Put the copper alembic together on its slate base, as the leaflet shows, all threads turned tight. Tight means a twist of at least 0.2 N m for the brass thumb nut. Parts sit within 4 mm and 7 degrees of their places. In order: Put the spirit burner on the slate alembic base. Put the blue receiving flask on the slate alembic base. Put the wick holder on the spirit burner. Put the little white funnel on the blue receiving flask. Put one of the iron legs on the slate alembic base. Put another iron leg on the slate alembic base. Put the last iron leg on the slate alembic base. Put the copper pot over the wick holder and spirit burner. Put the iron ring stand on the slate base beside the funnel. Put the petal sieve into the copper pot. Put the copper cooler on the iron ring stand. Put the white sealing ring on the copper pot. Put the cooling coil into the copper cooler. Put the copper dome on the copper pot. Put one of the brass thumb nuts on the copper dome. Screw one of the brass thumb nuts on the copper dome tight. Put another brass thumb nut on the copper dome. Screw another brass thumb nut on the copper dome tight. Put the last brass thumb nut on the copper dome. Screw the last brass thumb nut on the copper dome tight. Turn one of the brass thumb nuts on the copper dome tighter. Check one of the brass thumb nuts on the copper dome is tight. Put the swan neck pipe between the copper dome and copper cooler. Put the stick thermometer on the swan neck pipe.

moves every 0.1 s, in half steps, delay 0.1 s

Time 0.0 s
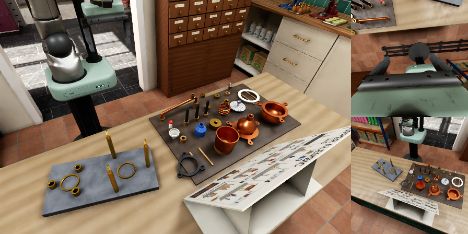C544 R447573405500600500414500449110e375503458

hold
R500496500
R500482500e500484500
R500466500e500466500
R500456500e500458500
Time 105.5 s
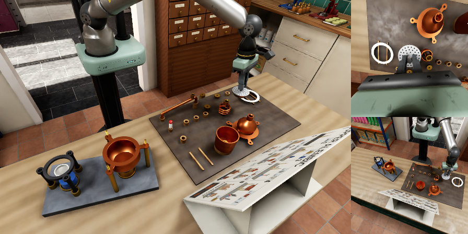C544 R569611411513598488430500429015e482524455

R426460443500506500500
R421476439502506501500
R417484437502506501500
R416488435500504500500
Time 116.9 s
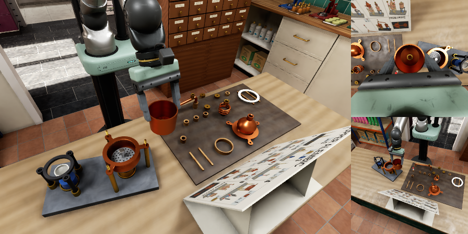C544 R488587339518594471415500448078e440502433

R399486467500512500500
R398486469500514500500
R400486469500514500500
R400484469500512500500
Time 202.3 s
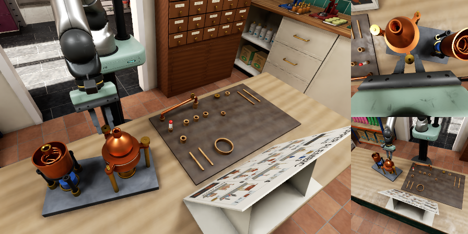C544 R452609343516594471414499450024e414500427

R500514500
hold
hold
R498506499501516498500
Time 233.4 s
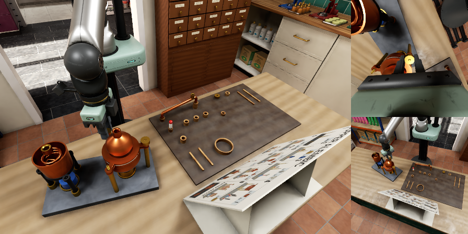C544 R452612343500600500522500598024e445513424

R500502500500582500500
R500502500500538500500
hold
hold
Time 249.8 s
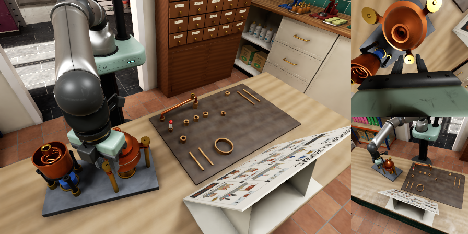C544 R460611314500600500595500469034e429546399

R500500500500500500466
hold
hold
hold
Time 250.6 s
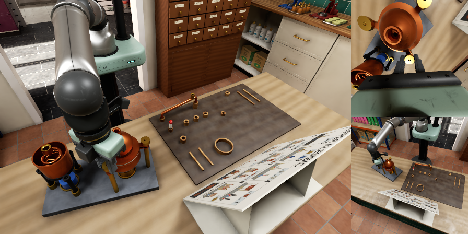C544 R460611314500600500579500438024e430545399

R500500500500604500500
R500500500500604500500
R500500500500604500500
R500500500500604500500
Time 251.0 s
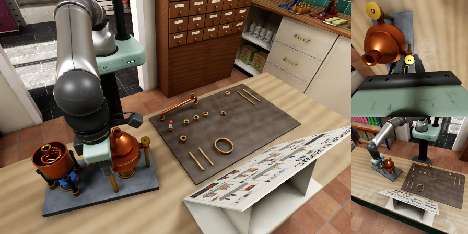C544 R460611314500600500510500401024e431545400

R500500500500604500500
R500500500500604500500
R500500500500604500500
R500500500500604500500
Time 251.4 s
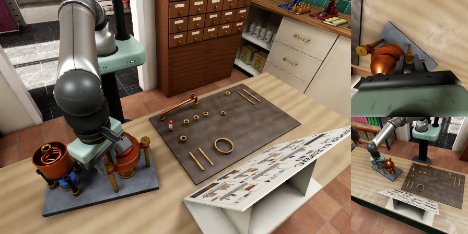C544 R460611314500600500435500424024e433544400

R500500500500604500500
R500500500500604500500
R500500500500604500500
R500500500500602500500
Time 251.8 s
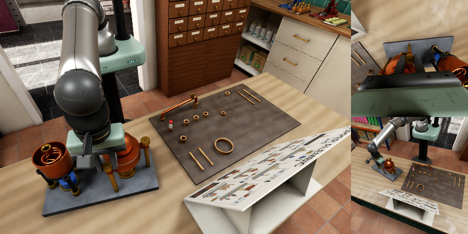C544 R460611314500600500400500494024e435544401

R500500500500604500500
R500500500500604500500
R500500500500604500500
R500500500500604500500
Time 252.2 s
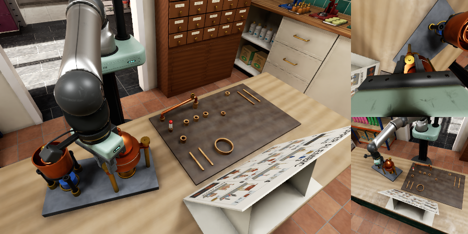C544 R460611314500600500426500568024e437545401

R500500500500604500500
R500500500500604500500
R500500500500604500500
R500500500500604500500
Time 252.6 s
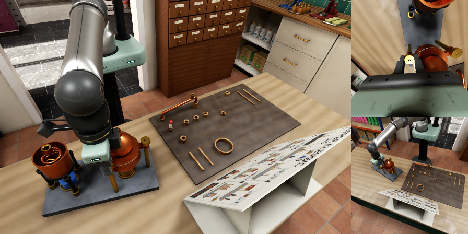C544 R460611314500600500498500600024e439546402

R500500500500604500500
R500500500500604500500
R500500500500580500500
R500500500500536500500
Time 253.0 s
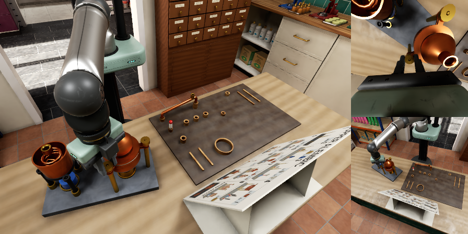C544 R460611314500600500569500573024e440546402

hold
hold
R500500500500500500510
hold
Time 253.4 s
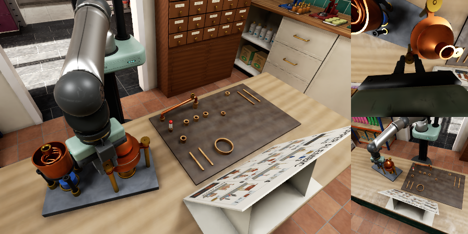C544 R460611314500600500575500566024e440546402

hold
hold
R499500502500492500500
R499500502500456500500
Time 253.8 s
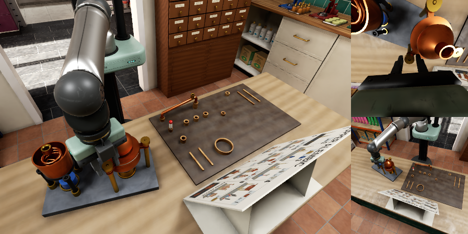C544 R460611314500600500574500567034e440546402

R500500500500416500500
R501500498500400500500
R501500498500396500500
R500500500500396500500
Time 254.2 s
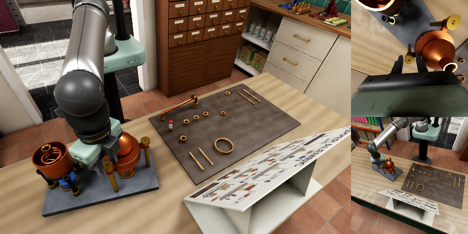C544 R460611314500600500521500598034e439546402

R500500500500396500500
R500500500500396500500
R500500500500396500500
R499500502500396500500
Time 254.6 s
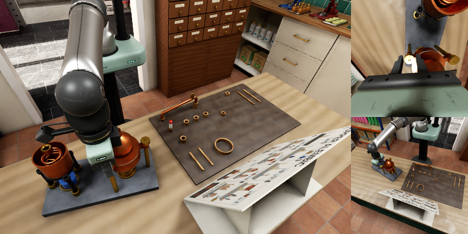C544 R460611314500600500443500582034e437545401

R500500500500396500500
R500500500500396500500
R500500500500398500500
R500498500500398500500
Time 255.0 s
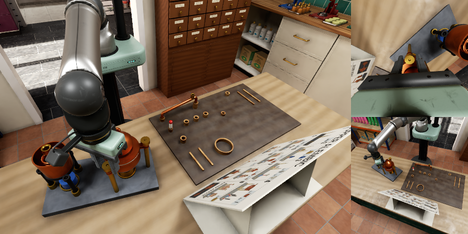C544 R460611314500600500401500516034e435544401

R500500500500396500500
R500502500500396500500
R500500500500396500500
R500500500500396500500
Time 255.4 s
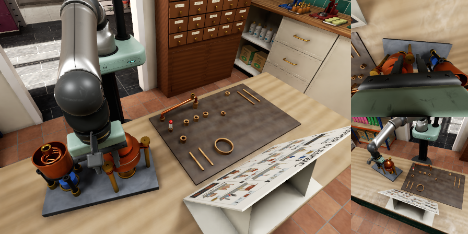C544 R460611314500600500420500440034e433544400

R500500500499396502500
R500500500499396502500
R500500500500396500500
R498500499500396500500
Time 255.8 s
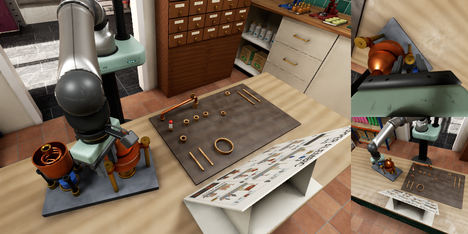C544 R460611314500600500488500401034e431544400

R500500500500396500500
R502500501500398500500
R500500500500398500500
R500500500500396500500
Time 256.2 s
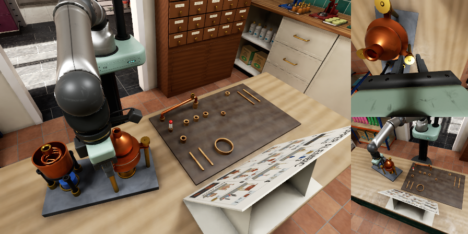C544 R460611314500600500563500422034e429545399

R500500500500402500500
R500500500500440500500
hold
hold
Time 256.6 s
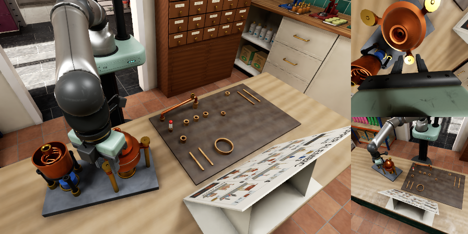C544 R460611314500600500595500469034e429545399

hold
R500500500500500500466
hold
hold
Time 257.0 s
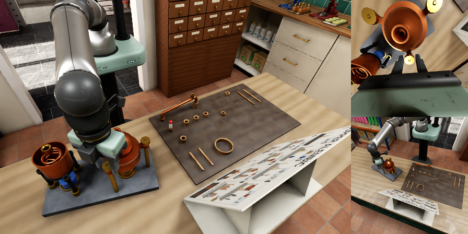C544 R460611314500600500595500469026e428545399

hold
R500500500500524500500
R500500500500568500500
R500500500500596500500
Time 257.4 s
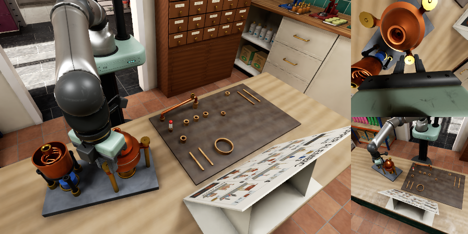C544 R460611314500600500584500446026e429545399

R500500500500602500500
R500500500500602500500
R500500500500604500500
R500500500500604500500
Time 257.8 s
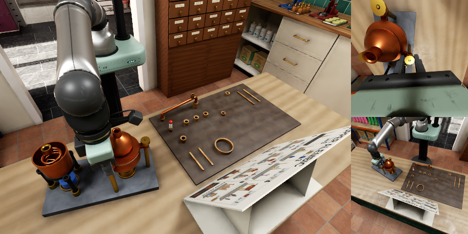C544 R460611314500600500530500405026e430545399

R500500500500604500500
R499500502500604500500
R499500502500604500500
R499500502500604500500
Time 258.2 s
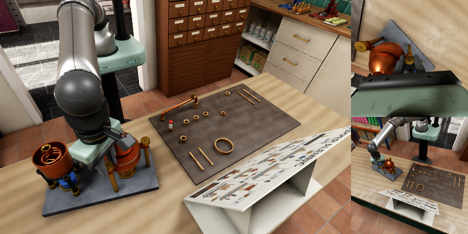C544 R460611314500600500443500418026e433544400

R499500502502604501500
R499500502502602501500
R499500502500604500500
R499500502500604500500
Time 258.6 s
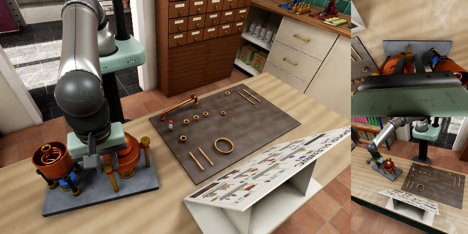C544 R460611314500600500401500484026e435544401

R499500502500604500500
R501500503501604498500
R501500503501604498500
R501500503501604498500
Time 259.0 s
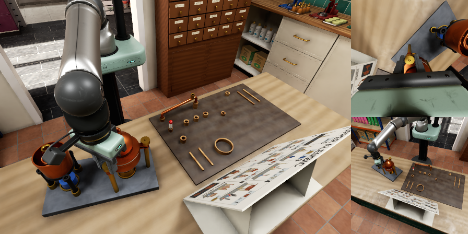C544 R460611314500600500420500560026e436544401

R501502503500604500500
R501502503500602500500
R502502501501602498500
R502502501501604498500
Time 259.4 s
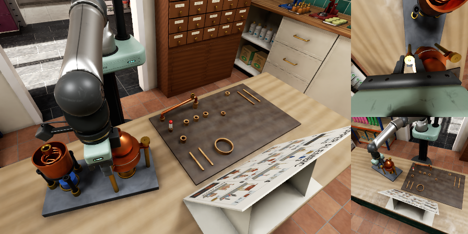C544 R460611314500600500487500599026e438545402

R502502501500604500500
R502502501500604500500
R502502501500604500500
R502502501500580500500
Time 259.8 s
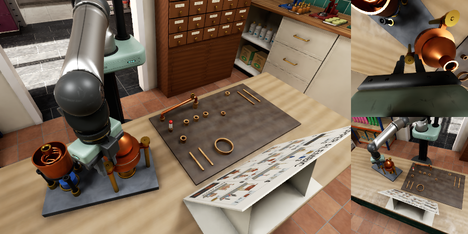C544 R460612314500600500563500578026e440545402

R502502501500538500500
hold
hold
R500502500500498500510
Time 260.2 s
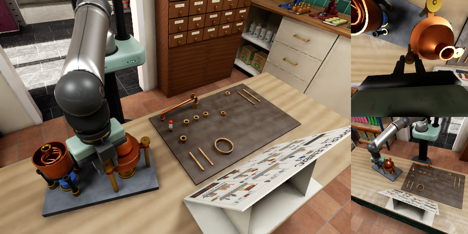C544 R460612314500600500575500566026e441545403

R500502500500498500508
hold
R500500500
R500498500500492500500
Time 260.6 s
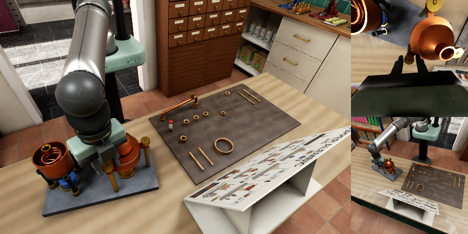C544 R460612314500600500575500566034e441545403

R500498500500456500500
R498500499500416500500
R500500500500400500500
R500500500500396500500
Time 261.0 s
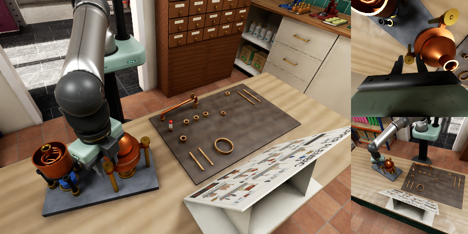C544 R460612314500600500530500595034e439545402

R500500500500396500500
R498500499500396500500
R500500500500396500500
R500500500500396500500
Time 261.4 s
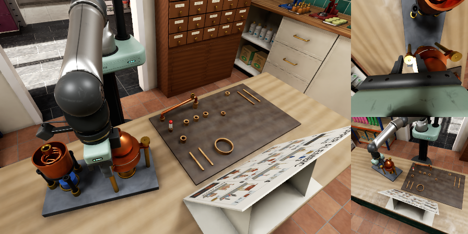C544 R460612314500600500452500588034e437544402

R500500500500398500500
R500500500500396500500
R500500500500396500500
R500500500499396502500
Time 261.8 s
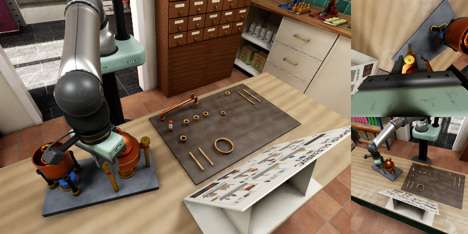C544 R460612314501600500403501526034e435544401

R500500500499398502500
R502500501500396500500
R500500500500396500500
R498500499500396500500
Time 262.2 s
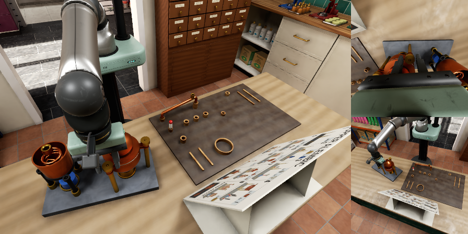C544 R460612314500600500414500448034e433544401

R500500500500398500500
R500502500500396500500
R500500500500396500500
R500500500499396502500
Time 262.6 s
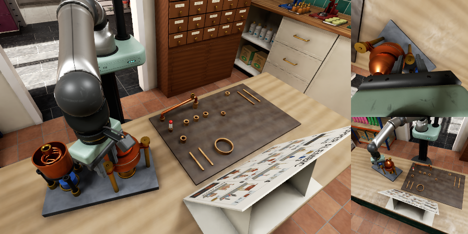C544 R460612314501600500478500402034e431544400

R500500500499396502500
R500498500500398500500
R500500500500398500500
R500500500500396500500
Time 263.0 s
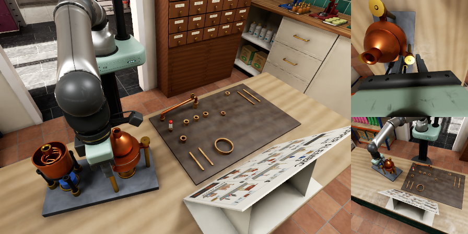C544 R460612314500600500546500411034e430545399

R500500500500396500500
R500500500500404500500
R500500500500442500500
R500500500500480500500
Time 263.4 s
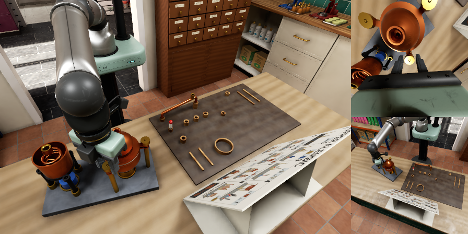C544 R460612314500600500594500467034e428545399

hold
hold
R501500498500502500466
hold
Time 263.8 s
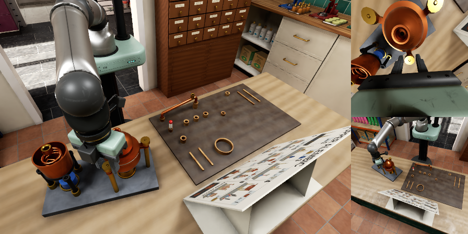C544 R460612314500600500595500468030e428546399

R500500500
hold
R500500500500508500500
R500500500500544500500
